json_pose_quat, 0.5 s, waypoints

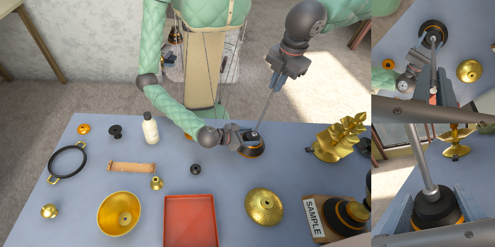R 673 68 77, -10 96 -25, 100 10 0, 63. L 673 72 354, 0 0 -100, 91 42 0, 10. Base. Camera 1137 -276 792, -62 7 -78, 12 99 0
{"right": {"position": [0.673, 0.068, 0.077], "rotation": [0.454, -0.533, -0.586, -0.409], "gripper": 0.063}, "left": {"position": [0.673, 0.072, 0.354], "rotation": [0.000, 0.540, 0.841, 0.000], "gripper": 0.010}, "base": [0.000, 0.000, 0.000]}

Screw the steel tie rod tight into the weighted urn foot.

{"right": {"position": [0.673, 0.068, 0.075], "rotation": [0.453, -0.534, -0.587, -0.408], "gripper": 0.053}, "left": {"position": [0.673, 0.073, 0.353], "rotation": [0.001, 0.396, 0.918, -0.001], "gripper": 0.025}}
